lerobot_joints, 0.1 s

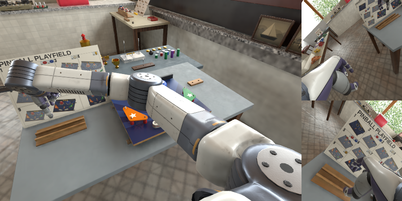R joints 81 11 -73 71 43 -86 65, 697 -18 933, 0 0 -100, 99 -17 0, 58, tips 15 10 124, 23 83 125, 6 83 125, -10 40 66, -21 39 60. L joints -34 70 65 127 84 -87 13, 379 444 1007, 0 0 -100, -99 10 0, 18, tips 15 -24 124, 15 -70 125, 6 -44 74, -10 -40 66, -21 -39 59. Torso joints 615. Base. Head -40 40. Camera 116 -53 1336, 59 -49 -65, -64 -77 0
{"right_j1.pos": 81.3, "right_j2.pos": 10.7, "right_j3.pos": -73.1, "right_j4.pos": 70.5, "right_j5.pos": 42.7, "right_j6.pos": -85.9, "right_j7.pos": 64.9, "right_grip.pos": 60, "right_thumb_x.pos": 15.3, "right_thumb_y.pos": 10.3, "right_thumb_z.pos": 123.9, "right_index_x.pos": 23.3, "right_index_y.pos": 82.9, "right_index_z.pos": 125.2, "right_middle_x.pos": 6.1, "right_middle_y.pos": 83.4, "right_middle_z.pos": 124.9, "right_ring_x.pos": -9.5, "right_ring_y.pos": 40.2, "right_ring_z.pos": 66.3, "right_little_x.pos": -21.4, "right_little_y.pos": 38.8, "right_little_z.pos": 59.8, "left_j1.pos": -34.4, "left_j2.pos": 69.9, "left_j3.pos": 65.1, "left_j4.pos": 126.9, "left_j5.pos": 83.9, "left_j6.pos": -87.0, "left_j7.pos": 13.5, "left_grip.pos": 19, "left_thumb_x.pos": 14.8, "left_thumb_y.pos": -23.6, "left_thumb_z.pos": 124.2, "left_index_x.pos": 15.3, "left_index_y.pos": -70.0, "left_index_z.pos": 125.5, "left_middle_x.pos": 6.3, "left_middle_y.pos": -43.9, "left_middle_z.pos": 73.8, "left_ring_x.pos": -9.5, "left_ring_y.pos": -40.0, "left_ring_z.pos": 66.1, "left_little_x.pos": -21.2, "left_little_y.pos": -38.6, "left_little_z.pos": 59.2, "t1.pos": 614.5, "forward.pos": 0.0, "left.pos": 0.0, "turn_left.pos": 0.0, "pan.pos": -39.6, "tilt.pos": 40.2}

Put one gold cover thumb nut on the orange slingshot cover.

{"right_j1.pos": 81.1, "right_j2.pos": 11.5, "right_j3.pos": -72.9, "right_j4.pos": 71.2, "right_j5.pos": 42.8, "right_j6.pos": -85.7, "right_j7.pos": 64.8, "right_grip.pos": 60, "right_thumb_x.pos": 15.4, "right_thumb_y.pos": 10.4, "right_thumb_z.pos": 123.9, "right_index_x.pos": 23.2, "right_index_y.pos": 83.1, "right_index_z.pos": 125.2, "right_middle_x.pos": 6.1, "right_middle_y.pos": 83.8, "right_middle_z.pos": 124.8, "right_ring_x.pos": -9.6, "right_ring_y.pos": 40.1, "right_ring_z.pos": 66.0, "right_little_x.pos": -21.3, "right_little_y.pos": 38.9, "right_little_z.pos": 59.9, "left_j1.pos": -34.3, "left_j2.pos": 70.5, "left_j3.pos": 65.2, "left_j4.pos": 127.7, "left_j5.pos": 83.8, "left_j6.pos": -87.2, "left_j7.pos": 14.6, "left_grip.pos": 19, "left_thumb_x.pos": 14.7, "left_thumb_y.pos": -23.7, "left_thumb_z.pos": 124.2, "left_index_x.pos": 14.6, "left_index_y.pos": -69.9, "left_index_z.pos": 125.5, "left_middle_x.pos": 6.2, "left_middle_y.pos": -44.0, "left_middle_z.pos": 74.1, "left_ring_x.pos": -9.6, "left_ring_y.pos": -40.0, "left_ring_z.pos": 66.2, "left_little_x.pos": -20.7, "left_little_y.pos": -38.7, "left_little_z.pos": 58.6, "t1.pos": 614.5, "forward.pos": -3.3, "left.pos": -17.2, "turn_left.pos": -0.9, "pan.pos": -39.6, "tilt.pos": 40.2}
